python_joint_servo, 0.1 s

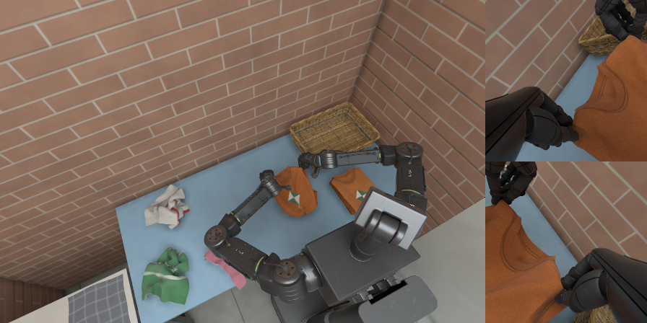R joints 72 52 -92 114 38 -53 58, 524 -140 143, 7 3 -100, 93 35 7, 0, tips 12 33 104, 18 42 106, 3 41 105, -11 39 102, -24 40 92. L joints 60 33 -78 109 30 -69 58, 524 36 143, 7 -2 -100, -94 34 -8, 0, tips 13 -33 106, 18 -43 106, 4 -38 104, -11 -38 102, -24 -40 92. Torso joints 779. Base. Camera -13 329 1328, 50 -16 -85, -41 -91 -7
right.servo_j([1.249, 0.902, -1.607, 1.984, 0.659, -0.918, 1.016])
right.gripper.move(0.000)
right.move_thumb(0.012, 0.033, 0.104)
right.move_index(0.018, 0.042, 0.106)
right.move_middle(0.003, 0.041, 0.105)
right.move_ring(-0.011, 0.039, 0.102)
right.move_little(-0.024, 0.040, 0.092)
left.servo_j([1.041, 0.583, -1.364, 1.904, 0.521, -1.196, 1.020])
left.gripper.move(0.000)
left.move_thumb(0.013, -0.033, 0.106)
left.move_index(0.018, -0.043, 0.106)
left.move_middle(0.004, -0.038, 0.104)
left.move_ring(-0.011, -0.038, 0.102)
left.move_little(-0.024, -0.040, 0.092)
torso.move(0.779)
base.move(0.000, 0.000, 0.000)

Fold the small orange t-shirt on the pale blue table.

right.servo_j([1.269, 0.963, -1.549, 2.091, 0.601, -0.955, 1.079])
right.move_thumb(0.019, 0.072, 0.079)
right.move_index(0.015, 0.019, 0.092)
right.move_middle(0.005, 0.032, 0.099)
right.move_little(-0.023, 0.040, 0.092)
left.servo_j([1.059, 0.666, -1.312, 2.037, 0.478, -1.231, 1.061])
left.move_thumb(0.019, -0.076, 0.078)
left.move_index(0.015, -0.018, 0.093)
left.move_middle(0.004, -0.029, 0.099)
left.move_ring(-0.011, -0.039, 0.102)
